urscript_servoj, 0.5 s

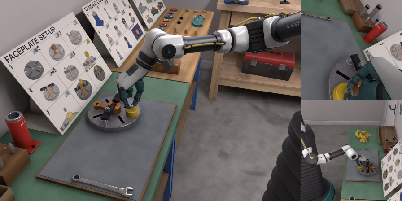R joints -2 58 97 64 -55 -11, 442 -478 80, 0 0 -100, 96 26 0, 0, tips 15 36 124, 16 59 126, 6 44 69, -10 41 61, -21 40 55. Torso joints 428. Base. Camera 520 268 633, -15 -80 -58, -98 19 0
servoj([-0.0388, 1.0103, 1.6982, 1.1195, -0.9614, -0.1935])
rq_move(254)
set_thumb([0.015, 0.036, 0.124])
set_index([0.016, 0.059, 0.126])
set_middle([0.006, 0.044, 0.069])
set_ring([-0.010, 0.041, 0.061])
set_little([-0.021, 0.040, 0.055])
set_torso([0.428])
set_base([0.000, 0.000, 0.0000])

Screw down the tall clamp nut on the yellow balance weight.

servoj([0.0112, 0.6954, 1.8022, 0.2447, -1.2948, 0.8134])
set_thumb([0.017, 0.047, 0.120])
set_index([0.019, 0.043, 0.121])
set_middle([0.006, 0.044, 0.064])
set_ring([-0.010, 0.041, 0.058])
set_little([-0.021, 0.041, 0.052])
set_base([0.000, 0.000, -0.0004])
